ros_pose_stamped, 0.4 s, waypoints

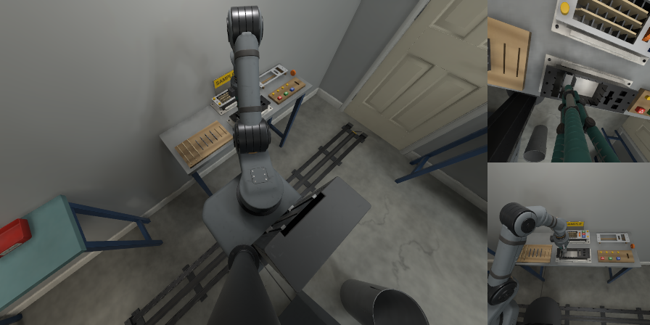R 508 -290 77, 0 0 -100, 87 -49 0, 7. Base. Camera -14 130 799, 32 -27 -91, -64 -77 0
pose: {position: {x: 0.5075, y: -0.2898, z: 0.0772}, orientation: {x: -0.862, y: -0.506, z: -0.001, w: 0.001}}
gripper: {position: 0.0072}
base: {forward: 0.0000, left: 0.0000, turn_left: 0.000}

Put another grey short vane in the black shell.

pose: {position: {x: 0.5077, y: -0.2886, z: 0.0715}, orientation: {x: -0.862, y: -0.506, z: -0.001, w: 0.002}}
gripper: {position: 0.0004}
